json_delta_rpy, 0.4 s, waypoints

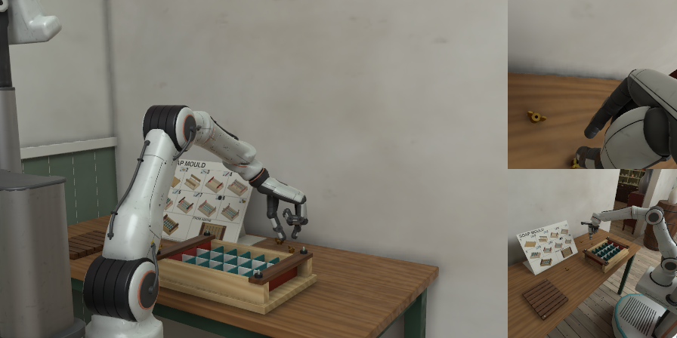R 773 34 89, 4 -6 -100, 70 -71 7, 4, tips 22 48 177, 23 84 178, 9 62 106, -14 57 94, -31 56 85. Base. Camera -652 -774 558, 83 54 -16, 54 -84 -2

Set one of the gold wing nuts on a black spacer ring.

{"arm": {"position": {"x": 75.4, "y": 24.4, "z": -31.3}, "rotation": {"roll": -0.2, "pitch": -0.9, "yaw": 7.7}, "thumb": {"thumb_x": -0.1, "thumb_y": 0.5, "thumb_z": 0.7}, "index": {"index_x": -0.4, "index_y": 0.6, "index_z": 0.8}, "middle": {"middle_x": 0.0, "middle_y": -0.1, "middle_z": 0.0}, "ring": {"ring_x": -0.8, "ring_y": 0.0, "ring_z": 0.0}, "little": {"little_x": 0.5, "little_y": 0.2, "little_z": 0.2}}, "base": {"forward": 0.1, "left": -0.1, "turn_left": 0.0}}
